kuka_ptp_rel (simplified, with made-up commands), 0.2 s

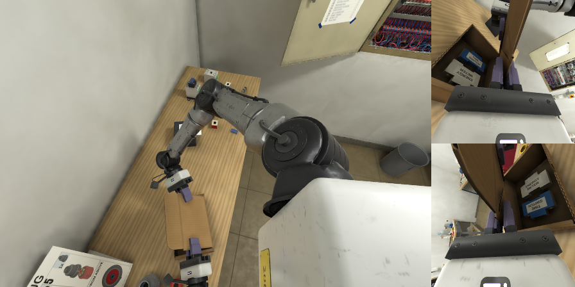R joints 45 55 -98 79 -34 75 -91, 299 -290 141, -53 79 -31, 71 20 -68, 7. L joints 28 17 -102 89 -110 -27 2, 253 -142 139, 28 -96 -3, -70 -22 67, 6. Torso joints 620. Base. Head -85 57. Camera 166 -69 896, 5 -54 -84, -100 -9 0

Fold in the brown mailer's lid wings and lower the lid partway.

R: PTP_REL {A1 0.16, A2 -2.00, A3 -0.54, A4 -3.17, A5 0.75, A6 2.61, A7 2.86}
R: GRIP(0.0)
L: PTP_REL {A1 1.32, A2 -0.38, A3 -1.65, A4 -1.28, A5 -0.23, A6 -1.46, A7 5.96}
L: GRIP(22.4)
